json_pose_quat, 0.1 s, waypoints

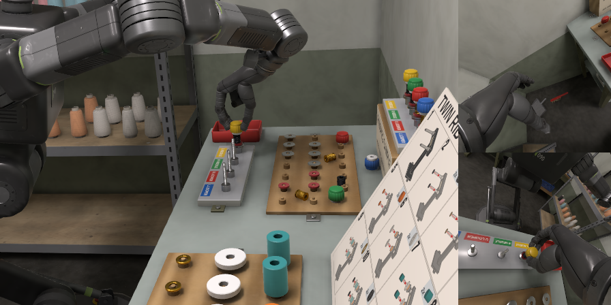R 486 -143 80, -2 2 -100, -80 61 3, 20, tips 16 30 124, 24 64 125, 6 65 125, -10 43 56, -22 42 51. L 468 252 196, 0 0 -100, -100 0 0, 96, tips 15 12 123, 21 -106 124, 4 -106 125, -13 -107 122, -28 -104 102. Base. Camera 363 -1309 508, 8 92 -39, 99 -12 -7
{"right": {"position": [0.486, -0.143, 0.080], "rotation": [0.006, 0.444, -0.896, -0.014], "gripper": 0.020, "thumb": [0.016, 0.030, 0.124], "index": [0.024, 0.064, 0.125], "middle": [0.006, 0.065, 0.125], "ring": [-0.010, 0.043, 0.056], "little": [-0.022, 0.042, 0.051]}, "left": {"position": [0.468, 0.252, 0.196], "rotation": [0.002, 0.707, -0.707, 0.000], "gripper": 0.096, "thumb": [0.015, 0.012, 0.123], "index": [0.021, -0.106, 0.124], "middle": [0.004, -0.106, 0.125], "ring": [-0.013, -0.107, 0.122], "little": [-0.028, -0.104, 0.102]}, "base": [0.000, 0.000, 0.000]}

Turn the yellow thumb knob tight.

{"right": {"position": [0.486, -0.143, 0.082], "rotation": [0.003, 0.184, -0.983, -0.015], "gripper": 0.006, "thumb": [0.018, 0.047, 0.119], "index": [0.023, 0.055, 0.123], "middle": [0.006, 0.057, 0.122]}, "left": {"rotation": [0.001, 0.707, -0.707, 0.000]}}
